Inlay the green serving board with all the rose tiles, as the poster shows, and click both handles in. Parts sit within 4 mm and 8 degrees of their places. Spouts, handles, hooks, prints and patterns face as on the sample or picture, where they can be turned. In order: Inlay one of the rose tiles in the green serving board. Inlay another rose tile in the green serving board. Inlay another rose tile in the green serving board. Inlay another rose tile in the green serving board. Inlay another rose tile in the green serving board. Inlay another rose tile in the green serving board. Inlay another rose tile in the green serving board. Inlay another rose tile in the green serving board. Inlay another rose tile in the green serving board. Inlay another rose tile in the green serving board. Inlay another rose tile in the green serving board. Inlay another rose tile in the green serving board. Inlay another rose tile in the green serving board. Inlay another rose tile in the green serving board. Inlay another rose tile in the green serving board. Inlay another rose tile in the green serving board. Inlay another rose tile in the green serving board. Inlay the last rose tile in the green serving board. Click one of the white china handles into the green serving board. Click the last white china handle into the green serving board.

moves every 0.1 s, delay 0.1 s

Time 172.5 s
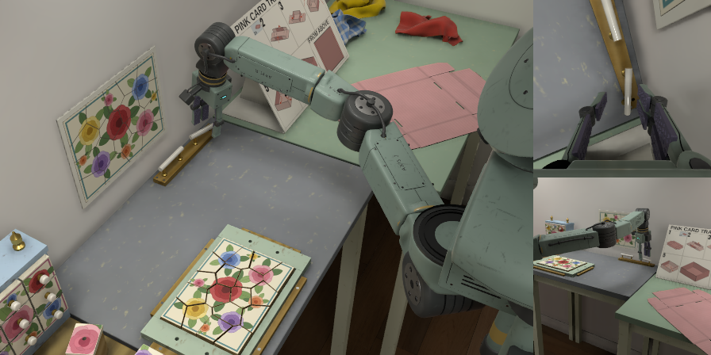C543 R463728547486598515434479572041e545684489

R495509506
R496509505
R497509504
R498508502
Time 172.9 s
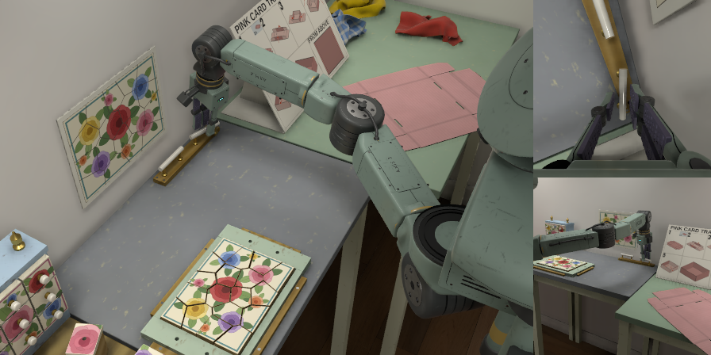C543 R461731550486598515434480572024e542686489

R498507501
hold
R500501500
hold
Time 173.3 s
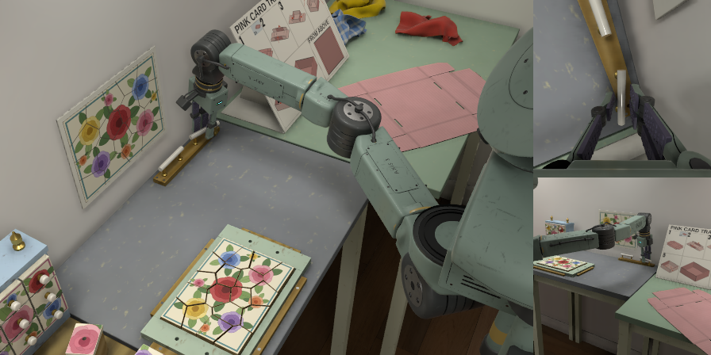C543 R460733550486598515434479572024e541687489

hold
hold
R500500500500500500476
R500501500
hold
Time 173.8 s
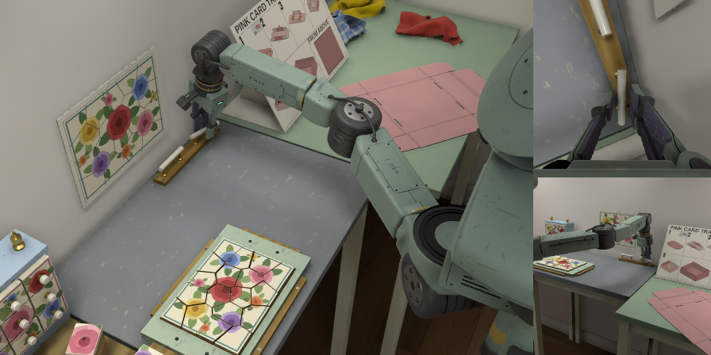C543 R460733550486598515434479572021e542687489

hold
hold
hold
hold
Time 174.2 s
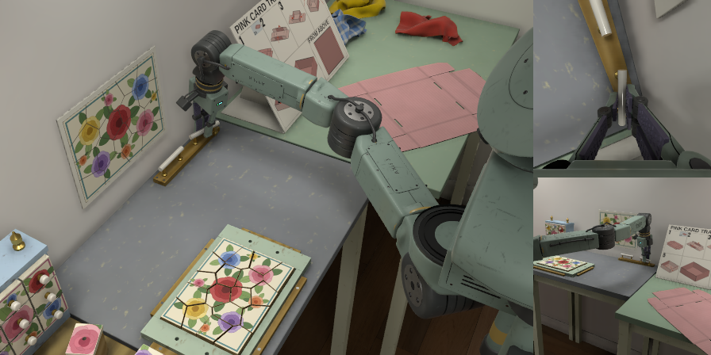C543 R460734550486598515434479572010e542687489

hold
R500499500
R500497500
R500494500
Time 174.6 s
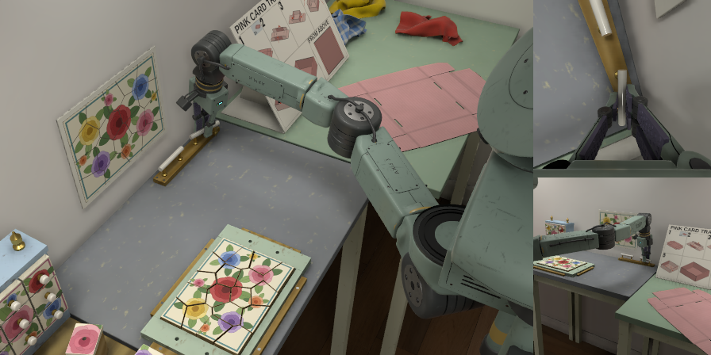C543 R460733550486598515434479572010e542686489

R500491500
R500489500
R500486499
R501481498501501500500
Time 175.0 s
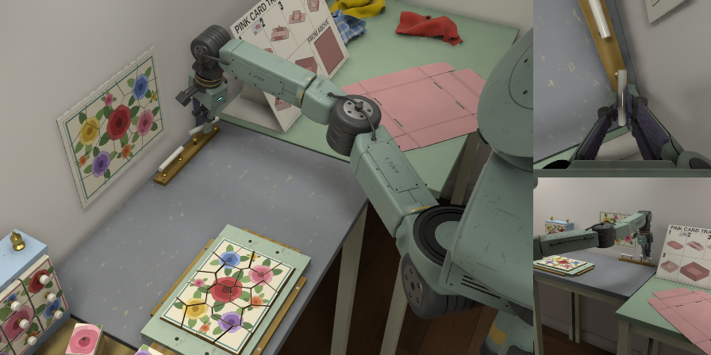C543 R460729550486598515434479572010e541684488

R503477494
R507480484500504500500
R511486472499507500500
R517494458499511500500
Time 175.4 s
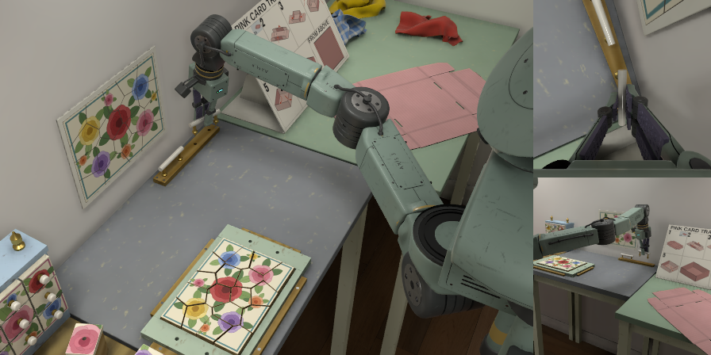C543 R463721544486598517438478575010e548680489

R522498447499515500500
R525500441499521500500e540496506
R526500437499526500500
R526501437499530500500
